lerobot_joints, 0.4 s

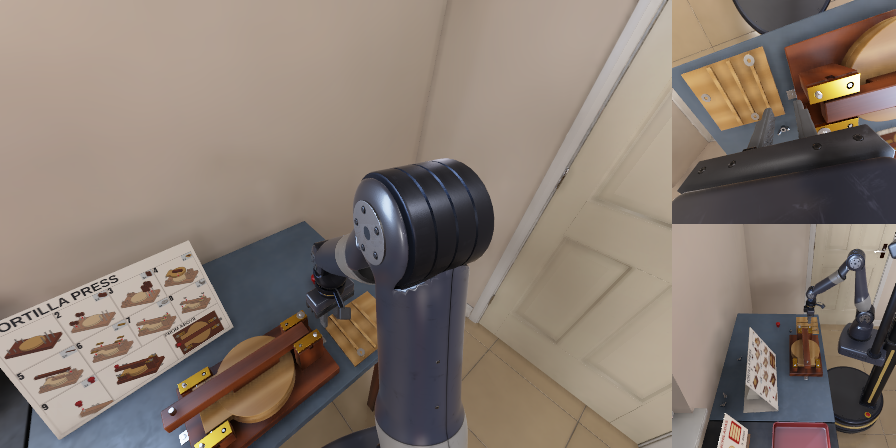R joints -7 26 108 1 47 -17, 412 48 948, 0 1 -100, -39 92 1, 30. Torso joints 527. Base. Camera 24 132 1566, 76 -20 -61, -25 -97 0
{"j1.pos": -7.2, "j2.pos": 25.5, "j3.pos": 107.7, "j4.pos": 1.1, "j5.pos": 46.6, "j6.pos": -16.8, "grip.pos": 27, "t1.pos": 527.3, "forward.pos": 0.0, "left.pos": 0.0, "turn_left.pos": 0.0}

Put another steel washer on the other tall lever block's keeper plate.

{"j1.pos": 3.5, "j2.pos": 29.0, "j3.pos": 116.7, "j4.pos": 0.6, "j5.pos": 34.5, "j6.pos": -27.2, "grip.pos": 27, "t1.pos": 527.3, "forward.pos": 0.2, "left.pos": -0.2, "turn_left.pos": 0.0}
